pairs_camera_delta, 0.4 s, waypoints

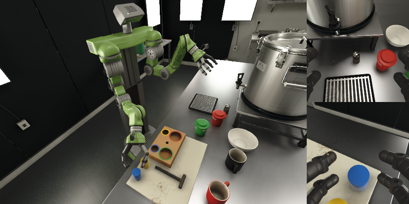R -87 301 665, 1 95 -31, -100 4 8, 57, tips 18 -36 147, 18 37 147, -18 37 147, -18 -37 146. L 385 -228 929, 68 73 -4, -60 52 -61, 110, tips 18 63 147, 18 -63 147, -18 -63 147, -18 63 147. Base. Camera 751, -8 -79 -60

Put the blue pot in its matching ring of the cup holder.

R: position x=+2 y=+40 z=+7 rotation rx=-0.1 ry=+0.0 rz=-0.1 grip=+1 thumb thumb_x=+0 thumb_y=+0 thumb_z=+0 index index_x=+0 index_y=+0 index_z=+0 middle middle_x=+0 middle_y=+1 middle_z=+0 ring ring_x=+0 ring_y=+0 ring_z=+0 | L: position x=+0 y=+1 z=+0 grip=+1 thumb thumb_x=+0 thumb_y=+0 thumb_z=+0 index index_x=+0 index_y=+0 index_z=+0 middle middle_x=+0 middle_y=+0 middle_z=+0 ring ring_x=+0 ring_y=+0 ring_z=+0 | base forward=+0 left=+0 turn_left=+0.0
